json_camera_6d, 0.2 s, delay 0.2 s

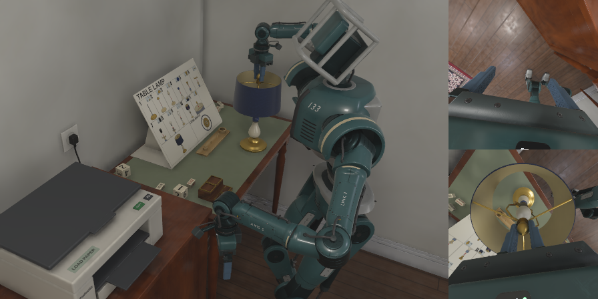R 153 -318 2024, -4 84 54, 61 45 -65, 23. L -1 328 1361, -4 85 53, -13 -53 84, 110. Base. Camera 1885, 4 -84 -54
{"right": {"position": [0.153, -0.318, 2.024], "rotation": [0.789, -0.308, 0.532, 0.613, 0.446, -0.652], "gripper": 0.023}, "left": {"position": [-0.001, 0.328, 1.361], "rotation": [-0.990, 0.041, -0.133, -0.134, -0.530, 0.837], "gripper": 0.110}, "base": [0.000, 0.000, 0.000]}

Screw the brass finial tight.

{"right": {"position": [0.153, -0.319, 2.025], "rotation": [0.942, -0.155, 0.298, 0.334, 0.518, -0.788], "gripper": 0.017}, "left": {"position": [-0.001, 0.328, 1.361], "rotation": [-0.990, 0.041, -0.133, -0.134, -0.530, 0.837], "gripper": 0.110}, "base": [0.000, 0.000, 0.000]}
